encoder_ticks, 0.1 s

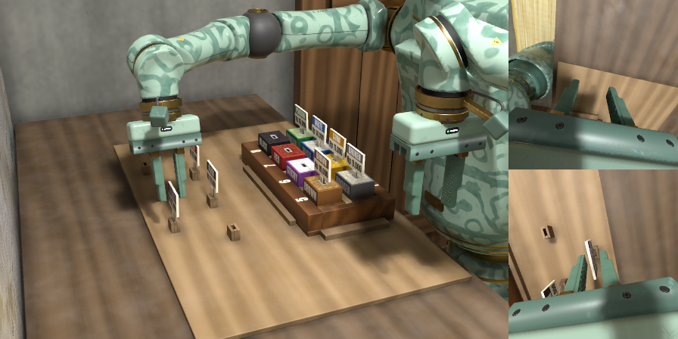R joints 106 7 -90 47 -108 98 -79, 669 -43 79, 0 26 -96, 100 -2 0, 22. L joints 122 69 -88 133 149 -122 16, 393 265 159, 0 1 -100, 100 -2 0, 45. Torso joints 209. Base. Camera 865 855 541, -32 -85 -42, -93 36 -1
3255,2123,1022,2583,823,3158,1147,22,3440,2836,1042,3559,3746,658,2232,45,209,0,0,2048

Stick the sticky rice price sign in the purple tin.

3253,2123,1022,2583,823,3155,1149,22,3440,2836,1042,3559,3745,658,2231,45,209,0,0,2048
